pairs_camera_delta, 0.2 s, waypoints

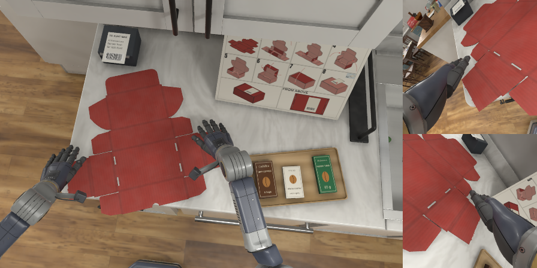R 36 64 1064, 2 38 93, -35 -87 36, 27, tips 55 104 75, 26 139 102, 4 153 102, -18 145 98, -39 120 89. L -395 146 1038, -1 38 93, 4 92 -38, 29, tips 55 -104 74, 27 -144 97, 5 -153 102, -17 -142 101, -40 -121 88. Base. Camera 1990, 1 -30 -95

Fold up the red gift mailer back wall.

R: position x=+9 y=-5 z=+24 rotation rx=+0.1 ry=-0.6 rz=-2.1 grip=+1 thumb thumb_x=+1 thumb_y=+0 thumb_z=+0 index index_x=+1 index_y=+4 index_z=-6 middle middle_x=+0 middle_y=+0 middle_z=+0 ring ring_x=+0 ring_y=+0 ring_z=+0 little little_x=-1 little_y=+2 little_z=-3 | L: position x=+5 y=+7 z=+20 rotation rx=-0.3 ry=-0.1 rz=-0.5 grip=-1 thumb thumb_x=+1 thumb_y=+0 thumb_z=+0 index index_x=+0 index_y=+0 index_z=+0 ring ring_x=+0 ring_y=-2 ring_z=-4 little little_x=-1 little_y=-2 little_z=-3 | base forward=+0 left=+0 turn_left=+0.0
